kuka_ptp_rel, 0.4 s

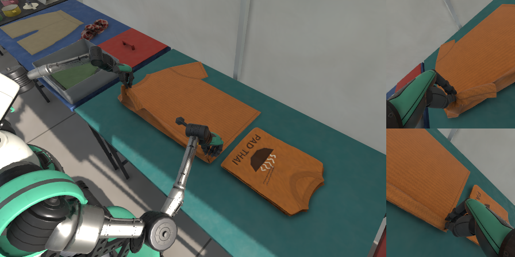R joints 41 30 -28 88 31 -83 22, 576 -230 63, -19 -2 -98, 98 1 -19, 0, tips 16 42 124, 22 55 127, 5 50 125, -12 47 122, -28 49 109. L joints 67 58 -60 99 56 -73 39, 567 270 159, -9 0 -100, -100 -2 9, 0, tips 15 -41 125, 22 -51 126, 8 -51 125, -12 -47 122, -28 -49 109. Torso joints 274. Base. Camera 154 -598 902, 44 46 -77, 68 -73 -5

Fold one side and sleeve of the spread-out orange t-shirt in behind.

R: PTP_REL {A1 -1.58, A2 1.03, A3 0.49, A4 2.64, A5 0.18, A6 -0.68, A7 0.76}
L: PTP_REL {A1 -0.71, A2 1.27, A3 0.18, A4 2.29, A5 -0.07, A6 -0.16, A7 1.15}
SET_base({forward 6.9, left 0.4, turn_left 0.04})
